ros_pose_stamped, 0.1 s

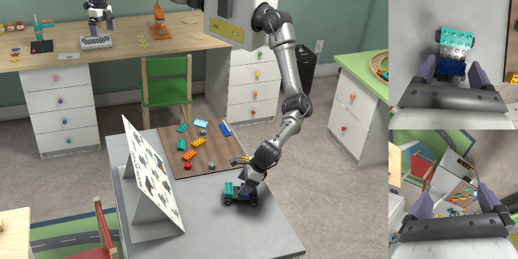R 526 -347 438, 6 10 -99, -97 -22 -8, 94. L 533 495 74, 27 -31 -91, -75 -66 0, 70. Base. Camera 1530 1174 1206, -58 -55 -59, -69 72 1
right_pose: {position: {x: 0.5263, y: -0.3468, z: 0.4377}, orientation: {x: -0.781, y: 0.622, z: 0.007, w: 0.057}}
right_gripper: {position: 0.0940}
left_pose: {position: {x: 0.5334, y: 0.4951, z: 0.0743}, orientation: {x: 0.890, y: -0.404, z: 0.194, w: 0.088}}
left_gripper: {position: 0.0705}
base: {forward: 0.0000, left: 0.0000, turn_left: 0.000}

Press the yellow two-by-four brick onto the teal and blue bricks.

right_pose: {position: {x: 0.5262, y: -0.3470, z: 0.4375}, orientation: {x: -0.781, y: 0.622, z: 0.007, w: 0.057}}
left_pose: {position: {x: 0.5283, y: 0.4808, z: 0.0913}, orientation: {x: 0.886, y: -0.412, z: 0.193, w: 0.090}}
base: {forward: -0.0001, left: 0.0000, turn_left: 0.000}
